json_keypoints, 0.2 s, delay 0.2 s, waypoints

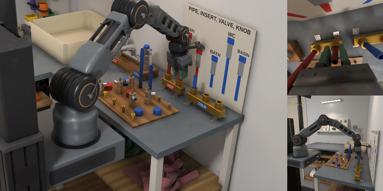R 637 140 857, 21 1 -98, 0 -100 0, 25. Base. Camera -546 -1057 1667, 56 67 -48, 79 -62 5
{"arm": {"points": [612.2, 138.9, 974.1, 637.0, 162.2, 856.8, 637.2, 117.0, 856.6]}, "base": [0.0, 0.0, 0.000]}

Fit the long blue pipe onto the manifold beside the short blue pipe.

{"arm": {"points": [611.0, 140.6, 980.5, 635.6, 163.6, 863.2, 635.9, 118.4, 863.1]}, "base": [0.5, 0.0, 0.000]}
